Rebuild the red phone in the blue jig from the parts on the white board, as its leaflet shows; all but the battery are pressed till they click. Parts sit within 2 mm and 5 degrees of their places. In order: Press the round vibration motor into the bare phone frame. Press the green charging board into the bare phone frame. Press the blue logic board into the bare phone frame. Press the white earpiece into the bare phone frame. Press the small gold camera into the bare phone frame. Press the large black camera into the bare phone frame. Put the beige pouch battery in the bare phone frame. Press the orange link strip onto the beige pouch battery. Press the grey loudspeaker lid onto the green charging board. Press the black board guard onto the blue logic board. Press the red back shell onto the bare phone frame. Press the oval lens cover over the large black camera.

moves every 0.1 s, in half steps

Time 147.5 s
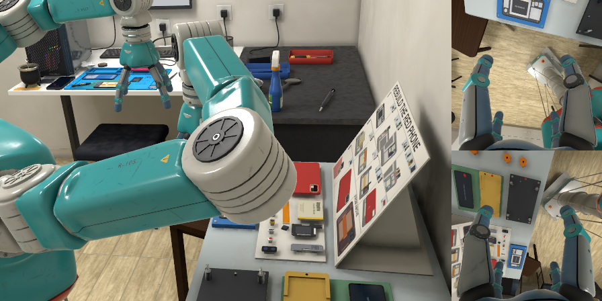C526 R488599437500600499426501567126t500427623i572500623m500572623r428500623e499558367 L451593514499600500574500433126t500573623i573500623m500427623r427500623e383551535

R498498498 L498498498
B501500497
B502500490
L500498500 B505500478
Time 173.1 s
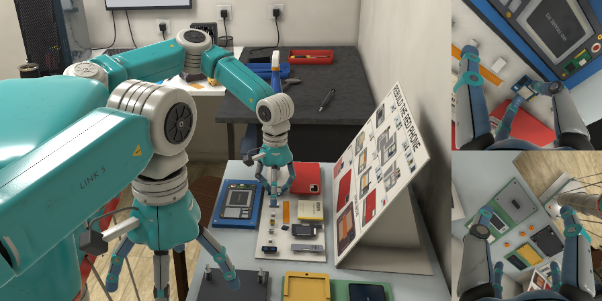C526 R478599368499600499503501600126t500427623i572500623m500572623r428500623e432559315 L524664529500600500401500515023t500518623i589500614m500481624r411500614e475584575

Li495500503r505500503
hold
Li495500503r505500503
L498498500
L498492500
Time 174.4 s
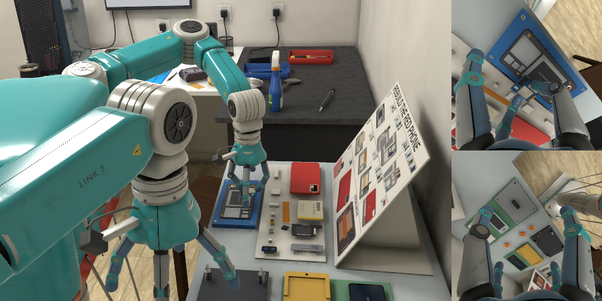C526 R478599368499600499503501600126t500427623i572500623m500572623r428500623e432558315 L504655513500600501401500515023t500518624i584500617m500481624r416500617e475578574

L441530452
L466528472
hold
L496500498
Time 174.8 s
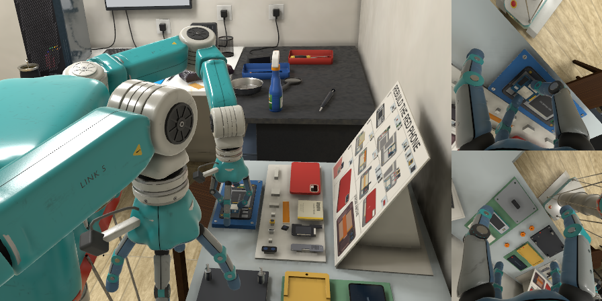C526 R479599368499600499503501600126t500427623i572500623m500572623r428500623e432558315 L496660507500600501401499515023t500518624i584500617m500481624r416500617e478582571

hold
hold
L500508500498500500500t500491496i498500502m500513494r502500502e502500496
L500516502t500490495i496500502m500515493r504500502
L500514502i495500503m500516493r505500503
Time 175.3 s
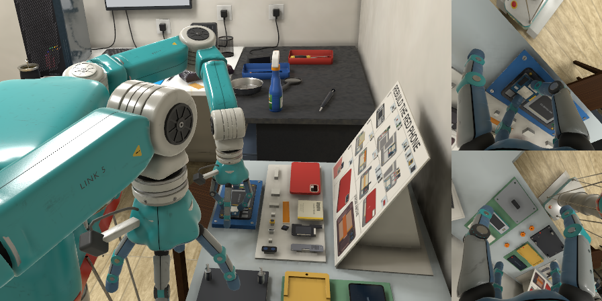C526 R478599368499600499503501600126t500427623i572500623m500572623r428500623e432559315 L496662507499600500401499515023t500518624i583500618m500481624r417500618e478582571

L500508500i495500503r505500503
L500508500i495500502r505500502
L498512500
L498518500
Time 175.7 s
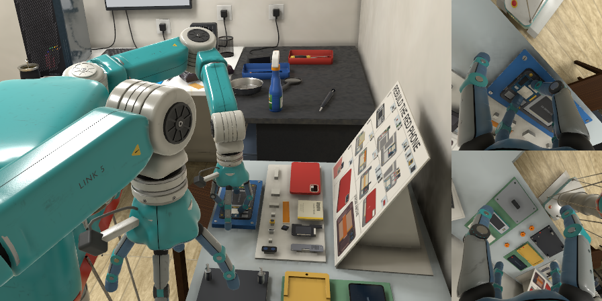C526 R478599368500600499503501600126t500427623i572500623m500572623r428500623e432559315 L496663507500600500401500515023t500518623i576500621m500482624r424500621e478583571

L498522500
hold
hold
L496512500m500514493
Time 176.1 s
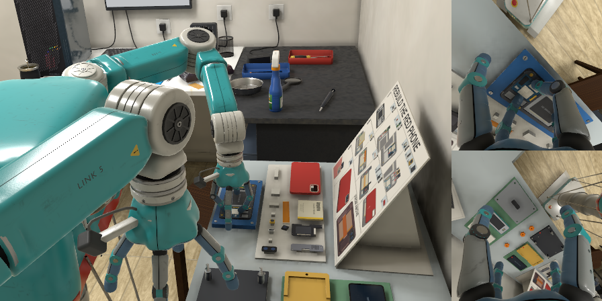C526 R478599368500600499503501600126t500427623i572500623m500572623r428500623e432559315 L496664507500600500401500515023t500519623i575500621m500482623r424500621e478583571

L496502500t500492497i505500498m500509496r495500498
L496496500t500500499i513500493m500500499r487500493
L496490500t500505500i518500489m500494500r482500489
L498482500t500506500i514500491m500493500r486500491
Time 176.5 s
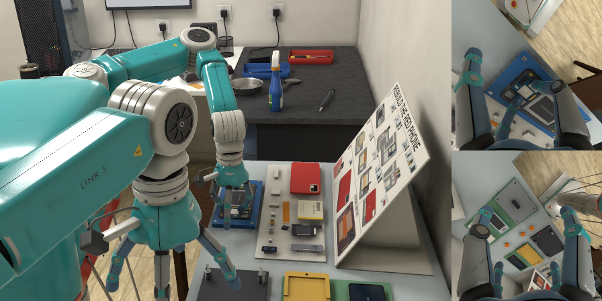C526 R479599368499600499503501600126t500427623i572500623m500572623r428500623e432559315 L496663507499600500401499515027t500521623i589500614m500480623r411500614e478583571

L500476500i510500492r490500492
L500476500m500497500
L498478500
L498486502
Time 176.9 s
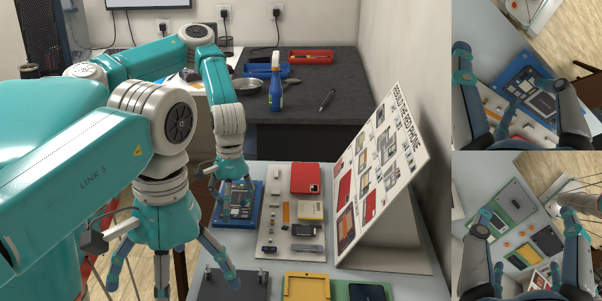C526 R479599368499600499503501600126t500427623i572500623m500572623r428500623e432559315 L496658507499600500401499515036t500525623i595500609m500476623r405500609e477580572

Li501500500r499500500
hold
hold
L511488487500504500500t500495500m500508500
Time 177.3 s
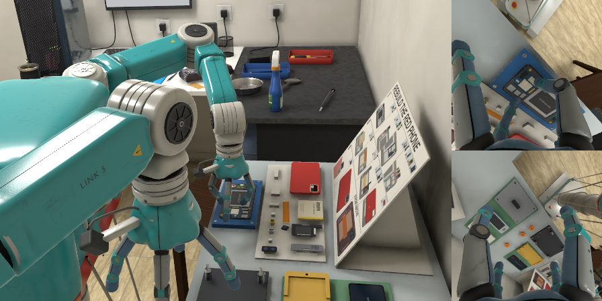C526 R479599369499600499503501600126t500427623i572500623m500572623r428500623e432559315 L496658507499600500401499515035t500525623i596500608m500476623r404500608e477580572

L526478472500510500500m500510500
L547480455500514500500t500495500m500505500
L564490442500516500500t500495500m500505500
L572498435500516500500t500495500
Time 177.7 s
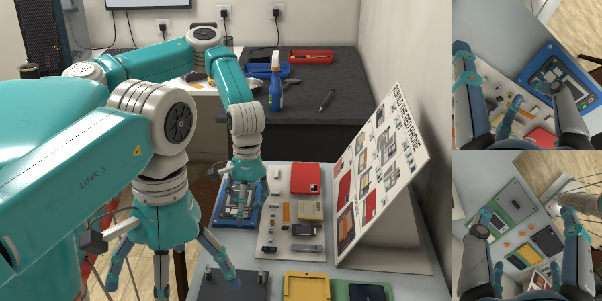C526 R479599369499600499503501600126t500427623i572500623m500572623r428500623e432559315 L507655496499600500403499525021t500518623i596500609m500483623r404500609e483580563

L568502435500516500500t500497499m500505498
L551510450500514498500t500489495i498500502m500516492r502500502
L532516468500512498500t500497499i500500499m500505498r500500499
L515512487t500493496i498500502m500510495r502500502
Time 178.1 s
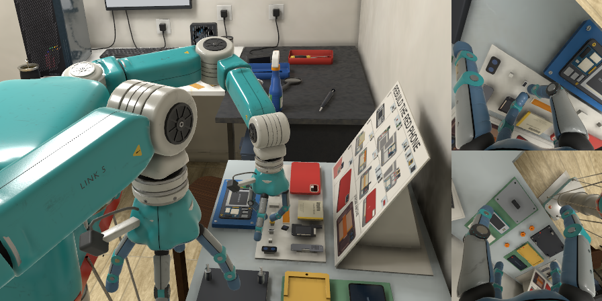C526 R479599368499600499503501600126t500427623i572500623m500572623r428500623e432559315 L517658487499600500406499535004t500511621i595500610m500493619r405500610e490584551

L504502496t500504503i501500499m500492504r499500499
Li503500497r497500497
Li503500497r497500497
L500498500t500502501
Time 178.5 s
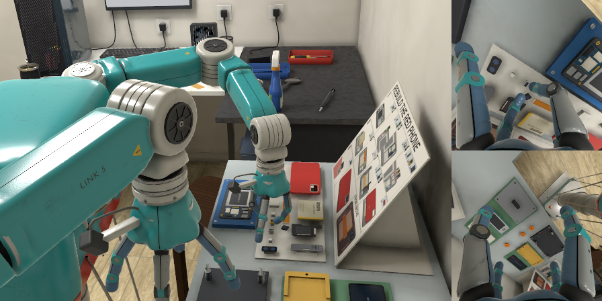C526 R479599368499600499503501600126t500427623i572500623m500572623r428500623e432559315 L517658487499600500406499535013t500514623i594500610m500487622r406500610e490585550

L500506500i503500497r497500497
L500516500500502500500
L498520500
L498520500
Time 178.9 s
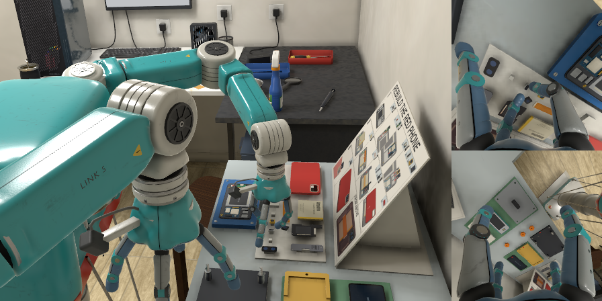C526 R479599368499600499503501600126t500427623i572500623m500572623r428500623e432559315 L518662487499600500407499536015t500514623i594500610m500486623r406500610e490586549

L498514500e502502496
L500508500
hold
hold
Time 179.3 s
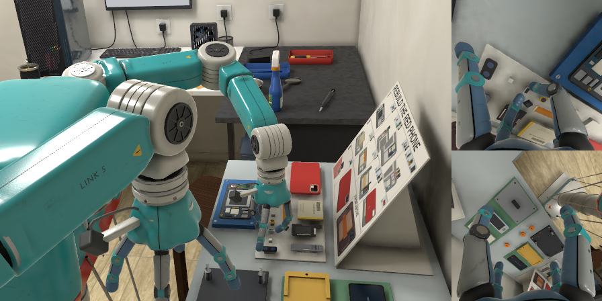C526 R479599369499600499503501600126t500427623i572500623m500572623r428500623e432559315 L518664487499600500406499535015t500514623i594500610m500486623r406500610e490587549

hold
Lt500495500i502500498m500503500r498500498
Lm500504500
Lt500495500m500505500
Lt500495500m500505500
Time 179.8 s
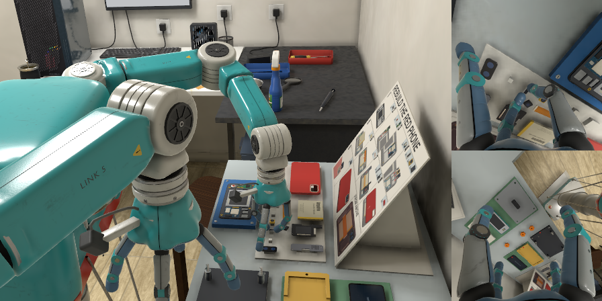C526 R479599368499600499503501600126t500427623i572500623m500572623r428500623e432559315 L518664487499600500406499535008t500510624i594500611m500489623r406500611e490587549

L498498500t500498499m500501499
Lt500496497i501500499m500506496r499500499
Lt500496497i499500501r501500501
Lt500495498i497500502m500507497r503500502
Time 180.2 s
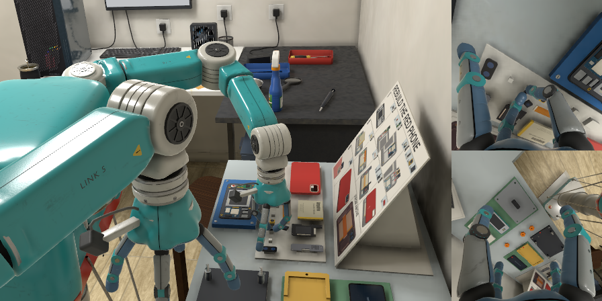C526 R479599368499600499503501600126t500427623i572500623m500572623r428500623e432559315 L518664487499600500406499535003t500507622i592500612m500491622r408500612e490587549

Li497500502r503500502
hold
Li495500503r505500503
Li494500504r505500504
L498498500r506500504
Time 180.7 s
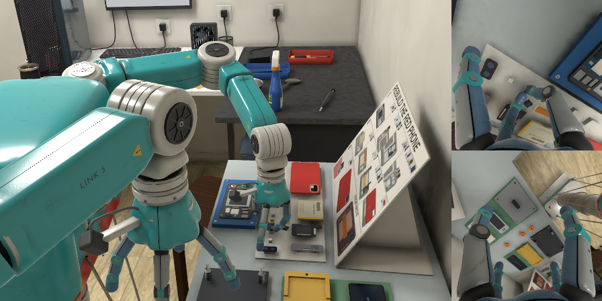C526 R478599368499600499503501600126t500427623i572500623m500572623r428500623e432559315 L518664487499600500406499535002t500506622i587500616m500491622r413500615e490587549

L498496500
L498494500i498500501r501500500
L500490500r501500500
L500484500
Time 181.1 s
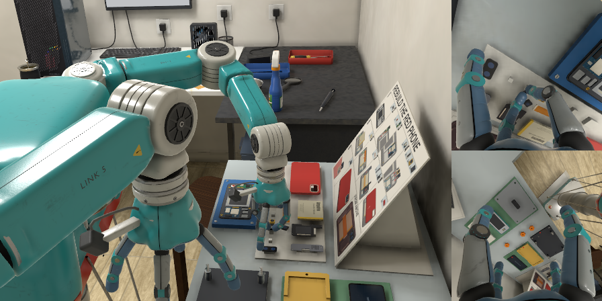C526 R479599368499600499503501600126t500427623i572500623m500572623r428500623e432559315 L518663487499600500406499535002t500507623i583500618m500491622r416500618e490586549

L498478502
L493470511
L484464525
L469468548
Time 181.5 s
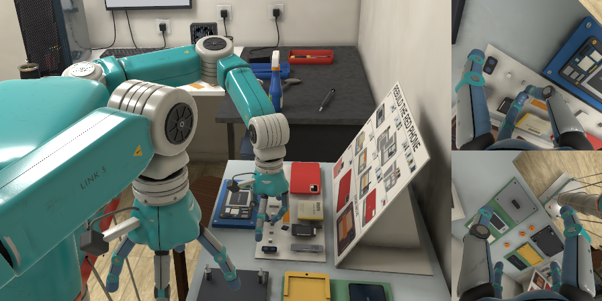C526 R479599368499600499503501600126t500427623i572500623m500572623r428500623e432559315 L516658489499600500406499535002t500507623i583500618m500491622r417500618e489583552

L455478571
L447494582
L449508578
L464520557
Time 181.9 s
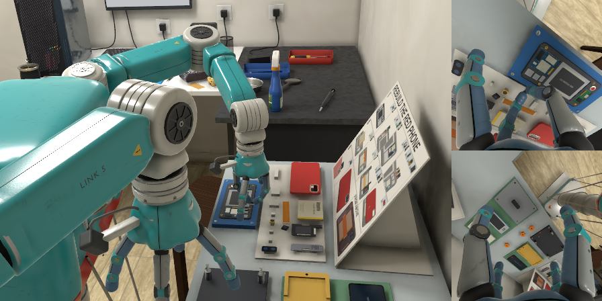C526 R478599369499600499503501600126t500427623i572500623m500572623r428500623e432559315 L506656505500600500406500535002t500507623i583500618m500491622r417500618e480580568

L478526534
L489518517
hold
hold
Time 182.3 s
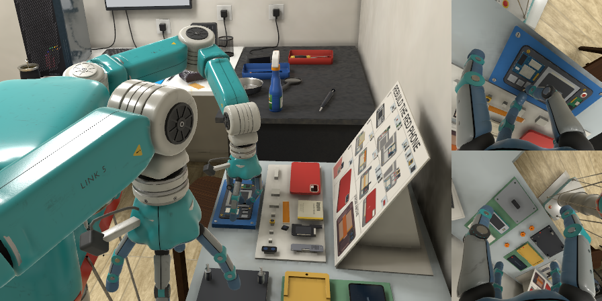C526 R479599369499600499503501600126t500427623i572500623m500572623r428500623e432559315 L503660510499600500406499535002t500507623i583500618m500491622r417500618e477582572

hold
L500506500500490500500t500494496i499500501m500510495r501500501
L500516500500480500500t500492495i496500502m500512493r504500502
L500516498500484500500i495500503r505500503
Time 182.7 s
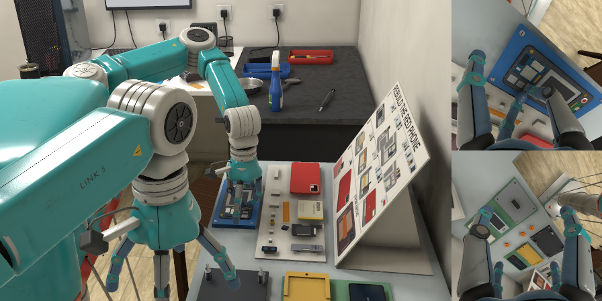C526 R479599369499600499503501600126t500427623i572500623m500572623r428500623e432559315 L504663510499600500404499527002t500507622i581500619m500491622r419500619e477583572

L498510498i495500503r505500503
L498510500i496500502r504500502
L498512500i497500501
L500516500t500502503i518500488m500498503r482500487
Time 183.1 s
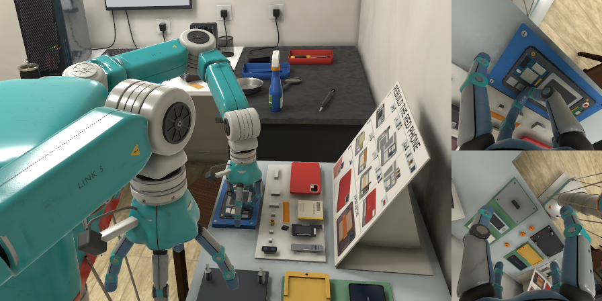C526 R478599368500600499503501600126t500427623i572500623m500572623r428500623e432559315 L503664509500600500403499526000t500503620i577500621m500495620r423500621e478584571

L500522500t500501503m500500503
Lt500500503
Lt500499502m500501502
Lm500502502
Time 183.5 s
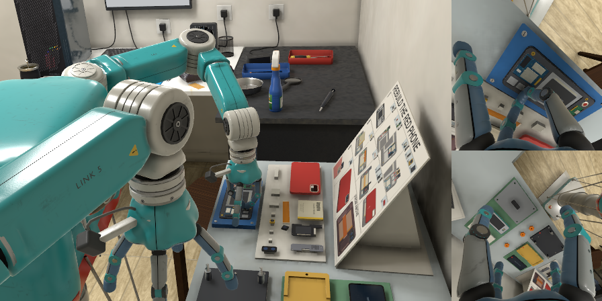C526 R478599368500600499503501600126t500427623i572500623m500572623r428500623e432559315 L503663509500600500403500526000t500503622i595500609m500495622r405500609e478584571

Lt500499499m500503498r499500500
L500524502t500497498i499500500m500506497r501500501
L500516502t500500499m500502498r500500501
L498506502t500506501i501500499m500496501
